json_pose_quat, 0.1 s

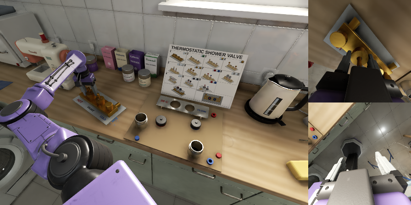R 354 -235 268, 0 0 -100, 0 -100 0, 94. L 239 748 72, 0 0 -100, 72 -69 0, 50. Base. Head 47 46. Camera 105 60 604, 47 51 -72, 74 -68 0
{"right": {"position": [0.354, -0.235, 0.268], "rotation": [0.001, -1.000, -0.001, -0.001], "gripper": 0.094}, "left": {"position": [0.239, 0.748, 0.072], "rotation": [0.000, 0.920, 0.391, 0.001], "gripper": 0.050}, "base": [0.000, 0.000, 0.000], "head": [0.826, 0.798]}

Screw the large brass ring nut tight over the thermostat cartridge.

{"left": {"rotation": [0.001, 0.995, 0.096, 0.000], "gripper": 0.041}}
